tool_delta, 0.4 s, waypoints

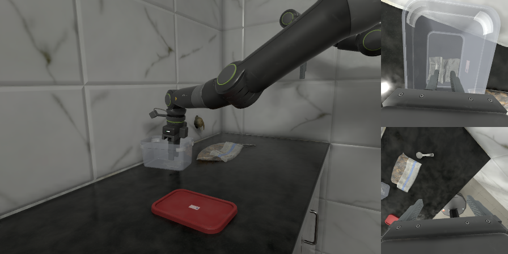R 388 -28 943, 0 100 0, 98 0 19, 110. L -69 251 834, -10 99 10, 38 -6 92, 28. Camera 290, 0 17 98, 100 3 0

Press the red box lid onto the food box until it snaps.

R500500500500500500500 L483500496503494500500
